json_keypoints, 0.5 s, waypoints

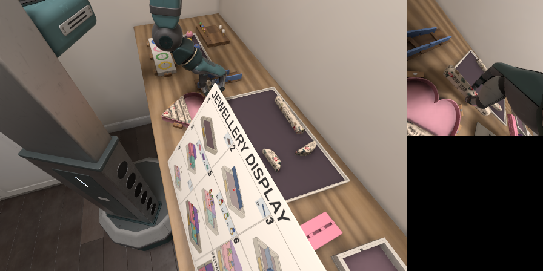R 150 -403 956, -16 -10 -98, 43 -90 2, 8, tips 15 30 125, 16 62 126, 6 45 63. Base. Camera -341 -477 1396, 58 14 -80, 20 -98 -2
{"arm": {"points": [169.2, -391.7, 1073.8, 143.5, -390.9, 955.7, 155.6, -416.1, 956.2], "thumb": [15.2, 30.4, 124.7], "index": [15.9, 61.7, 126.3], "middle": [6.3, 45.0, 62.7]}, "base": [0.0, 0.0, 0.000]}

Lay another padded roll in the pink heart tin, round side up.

{"arm": {"points": [165.8, -314.1, 1042.1, 143.2, -316.9, 923.8, 152.4, -334.6, 924.2], "thumb": [16.1, 41.5, 122.1], "index": [17.3, 50.9, 123.2], "middle": [6.3, 45.0, 62.6]}, "base": [-0.2, 0.0, 0.001]}
